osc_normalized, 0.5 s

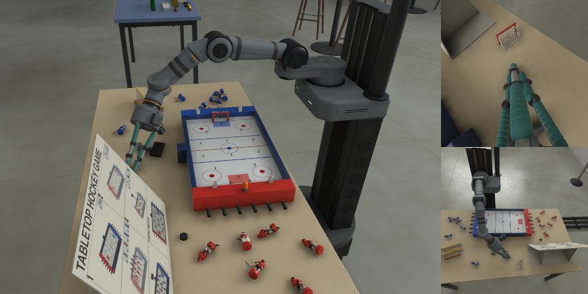R 824 235 24, 41 62 -67, 91 -20 37, 20. Base. Camera 723 1236 739, -16 -82 -55, -98 19 1

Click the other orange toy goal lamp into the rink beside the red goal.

[-0.003, -0.001, 0.147, 0.000, 0.000, 0.000, 0.82, 0.000, 0.000, 0.000]
